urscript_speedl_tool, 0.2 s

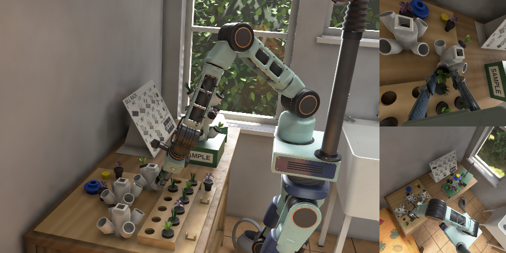R -67 699 1259, -30 82 49, 7 -50 87, 38. Base. Camera 790, 2 36 93, 100 -5 0

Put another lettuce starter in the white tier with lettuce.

speedl(in_tool([0.004, -0.002, 0.026, 0.00, 0.00, 0.00]), a=5)
rq_move(188)
set_base([0.000, 0.000, 0.00])
